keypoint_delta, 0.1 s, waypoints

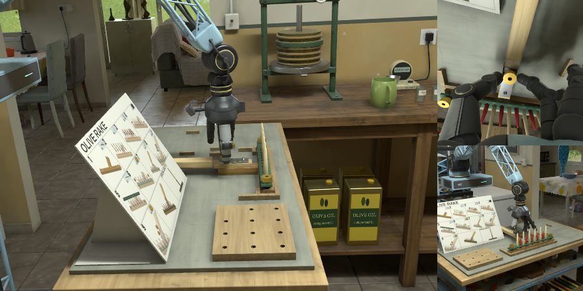R -6 489 1277, 1 100 0, -11 0 99, 26, tips 0 -26 175, 30 114 166, 0 24 178, -30 112 167. Base. Camera 565, -2 34 94, 100 5 0

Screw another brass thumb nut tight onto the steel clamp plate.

R500500500523500515477500485t500502500i500509493m500496499r500511491 B500500500
